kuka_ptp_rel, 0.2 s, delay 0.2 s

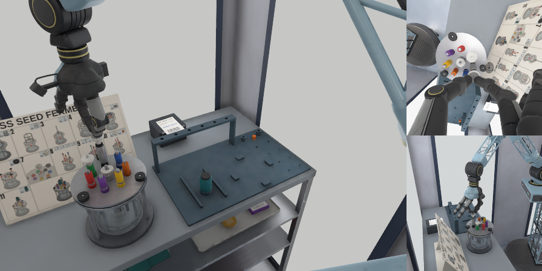R joints -19 39 31 91 -23 55 21, 620 468 308, 2 2 -100, 81 58 3, 2, tips 0 -16 175, 30 123 158, 0 9 176, -30 121 160. Torso joints 647. Camera 2 285 690, 81 -12 -58, -16 -99 -1

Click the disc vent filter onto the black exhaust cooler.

PTP_REL {A1 -0.14, A2 0.42, A3 -0.27, A4 0.32, A5 -0.24, A6 -0.74, A7 0.17}
GRIP(9.6)
SET_index({index_x 0.0, index_y 0.2, index_z -0.9})
SET_middle({middle_x 0.0, middle_y 2.9, middle_z 0.7})
SET_ring({ring_x 0.0, ring_y 1.0, ring_z -0.3})
